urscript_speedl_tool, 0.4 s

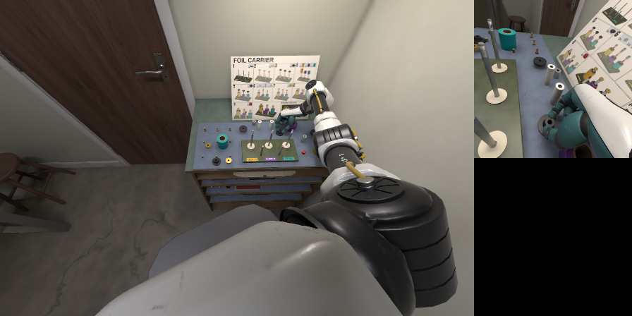R 224 638 552, -21 93 -32, -83 0 55, 5, tips 15 33 124, 16 62 125, 6 44 69, -10 40 62, -21 40 56. Base. Camera 672, 0 86 52, 100 0 0

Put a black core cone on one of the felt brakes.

speedl(in_tool([0.011, 0.000, -0.029, 0.00, 0.00, 0.00]), a=5)
rq_move(255)
set_thumb([0.000, 0.000, 0.000])
set_index([0.000, 0.000, 0.000])
set_middle([0.000, 0.002, -0.008])
set_ring([0.000, 0.000, -0.006])
set_little([-0.001, 0.000, -0.003])
set_base([0.000, 0.000, 0.000])
